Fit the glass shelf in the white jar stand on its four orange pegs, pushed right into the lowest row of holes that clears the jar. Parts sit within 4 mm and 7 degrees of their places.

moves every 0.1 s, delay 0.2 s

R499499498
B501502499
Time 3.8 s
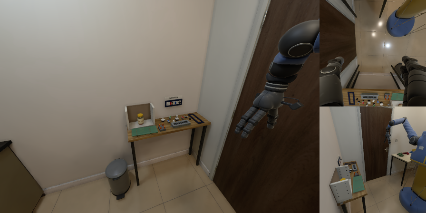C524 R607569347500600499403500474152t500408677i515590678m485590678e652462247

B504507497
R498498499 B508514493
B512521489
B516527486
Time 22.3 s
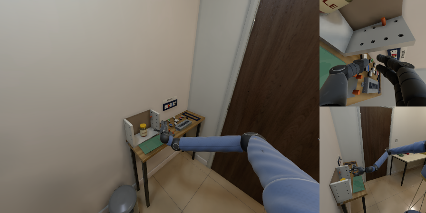C524 R505649466496529596537412529019t500478677i515519678m485520678e623605353

R512507503490508526500e509536474
R512506504491508526500e505536475
R511507503491508524500e501535477
R510506503492507522500e499530480
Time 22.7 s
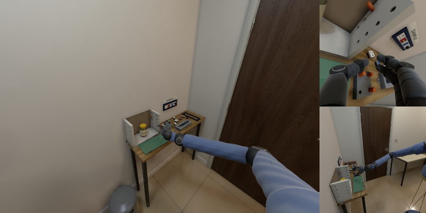C524 R510654467494541591571438532019t500478677i515519678m485520678e627620343

R507504502494505517500
R504502501496503511500
R502499500498502505500
hold
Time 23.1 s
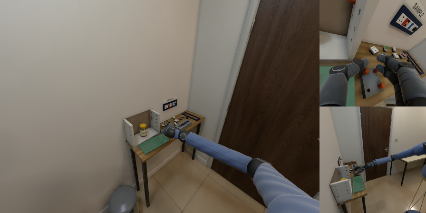C524 R514657469490547587587461531019t500478677i515519678m485520678e626630336

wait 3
R499498499
R498498500
hold
hold
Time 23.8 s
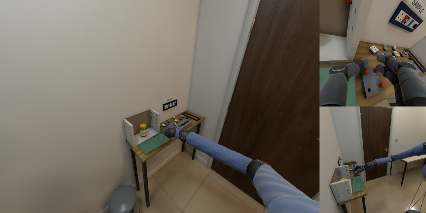C524 R514657469490548587588462530019t500478677i515519678m485520678e625631336

hold
R499507498
R499516498501499500500
R499519499e503501497
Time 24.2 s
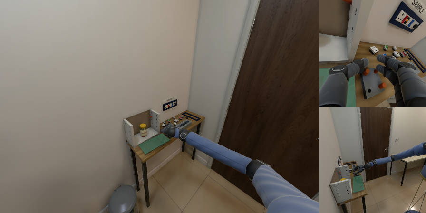C524 R514657469490548587588462530019t500478677i515519678m485520678e625631336

R500517499e502501498
R499513499e500502498
R499510498e500502498
R499504499
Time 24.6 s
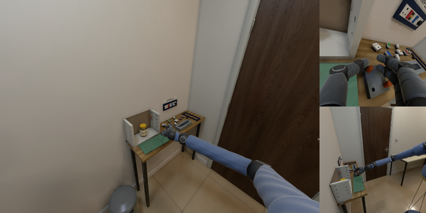C524 R514666469490547587587462531019t500478677i515519678m485520678e626631335

hold
R500498499
hold
hold
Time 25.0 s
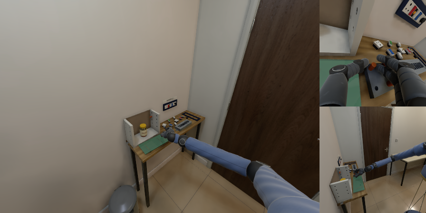C524 R513668469490547588587462531019t500478677i515519678m485520678e626632335

hold
Rt500505500i500495500m500494500
R499499499
Rt500505500i500495500m500494500
Rt500505500i500495500m500494500
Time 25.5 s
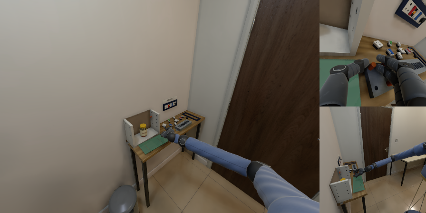C524 R514668469490547588587462531012t500482677i515516678m485517678e626632335

Rt500505500i500495500m500499500
Rt500500499i500495500
Rt500499500i500494500
R499496499t500506497i500497498m500492497
